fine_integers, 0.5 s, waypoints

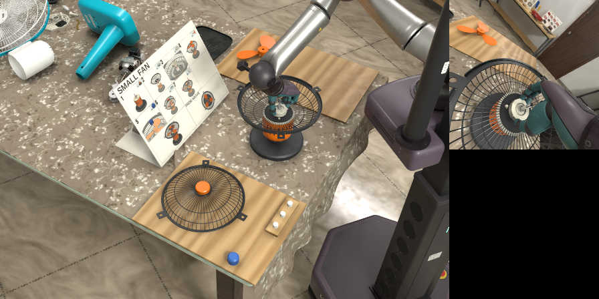R 333 335 160, 0 0 -100, 44 -90 0, 41, tips 14 18 124, 23 75 126, 5 73 125, -10 42 56, -22 42 51. Base. Camera -838 946 1391, 64 -23 -74, -35 -94 -1
33337,33515,15993,-30610,-7016,-16,4102,1432,1813,12448,2326,7482,12571,545,7347,12513,-1046,4236,5604,-2189,4179,5121,0,0,0

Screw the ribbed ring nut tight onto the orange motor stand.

33354,33772,15979,-29550,10685,119,2621,1722,3822,11955,2234,6301,12275,629,6337,12281,-1068,4262,5567,-2119,4089,5201,8,4,-2
